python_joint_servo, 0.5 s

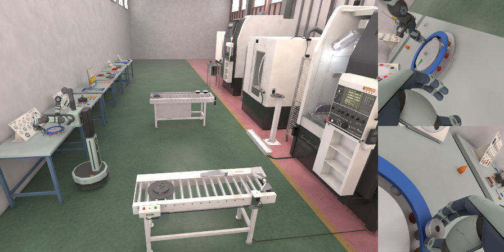R joints 136 -10 13 129 38 1 78, 413 -257 908, 0 0 -100, 43 -90 0, 22, tips 11 22 104, 19 58 105, 5 57 105, -9 37 47. L joints 131 52 39 112 30 -35 -111, 426 186 971, 0 0 -100, -1 100 0, 35, tips 12 -16 104, 20 -63 105, 5 -63 105, -8 -34 55. Torso joints 738. Base. Camera -1189 3054 2307, -12 -91 -41, -99 12 1
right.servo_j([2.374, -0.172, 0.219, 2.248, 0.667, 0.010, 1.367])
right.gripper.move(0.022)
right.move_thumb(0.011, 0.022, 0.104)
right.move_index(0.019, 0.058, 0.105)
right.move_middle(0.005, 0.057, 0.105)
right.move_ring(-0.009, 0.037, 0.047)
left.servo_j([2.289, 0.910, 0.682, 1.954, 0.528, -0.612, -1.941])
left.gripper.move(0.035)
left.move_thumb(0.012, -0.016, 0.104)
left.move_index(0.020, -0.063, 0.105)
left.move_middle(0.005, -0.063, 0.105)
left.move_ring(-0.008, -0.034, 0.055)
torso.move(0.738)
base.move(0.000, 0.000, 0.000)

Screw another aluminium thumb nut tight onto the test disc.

right.servo_j([2.207, -0.070, 0.255, 1.782, 0.832, -0.815, 1.986])
right.gripper.move(0.007)
right.move_thumb(0.019, 0.044, 0.096)
right.move_index(0.017, 0.044, 0.100)
right.move_middle(0.005, 0.048, 0.102)
left.servo_j([2.288, 0.910, 0.681, 1.953, 0.528, -0.612, -1.942])
left.move_thumb(0.012, -0.015, 0.104)
left.move_ring(-0.008, -0.034, 0.056)
